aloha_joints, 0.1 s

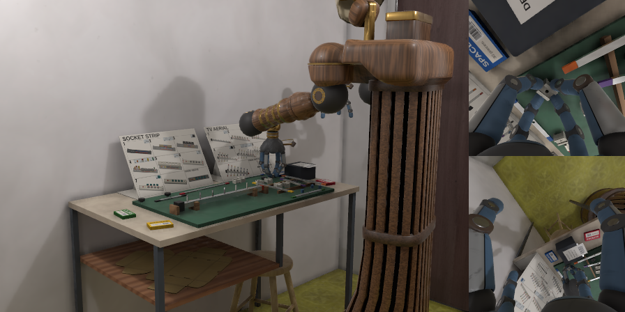R joints 102 116 -94 106 114 -79 -89, 450 -678 318, 0 0 -100, 0 100 0, 195, tips 0 -110 179, 109 0 179, 0 109 179, -109 0 179. L joints -15 72 -80 65 69 -91 79, 603 -312 40, 0 0 -100, -100 -1 0, 23, tips 0 21 178, 23 0 179, 0 -21 177, -23 0 179. Torso joints 343. Base. Camera -612 1918 573, 53 -83 -17, -84 -54 0
[-0.266, 1.251, -1.402, 1.136, 1.211, -1.581, 1.385, 0.12, 0.000, 0.021, 0.178, 0.023, 0.000, 0.179, 0.000, -0.021, 0.177, -0.023, 0.000, 0.179, 1.781, 2.030, -1.644, 1.858, 1.995, -1.379, -1.551, 1.00, 0.000, -0.110, 0.179, 0.109, 0.000, 0.179, 0.000, 0.109, 0.179, -0.109, 0.000, 0.179, 0.343, 0.000, 0.000, 0.000]

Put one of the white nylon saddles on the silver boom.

[-0.258, 1.258, -1.395, 1.159, 1.212, -1.592, 1.387, 0.04, 0.000, 0.011, 0.172, 0.005, 0.000, 0.169, 0.000, -0.007, 0.170, -0.005, 0.000, 0.169, 1.781, 2.030, -1.644, 1.859, 1.995, -1.379, -1.551, 1.00, 0.000, -0.110, 0.179, 0.109, 0.000, 0.179, 0.000, 0.109, 0.179, -0.109, 0.000, 0.179, 0.343, 0.000, 0.000, 0.000]
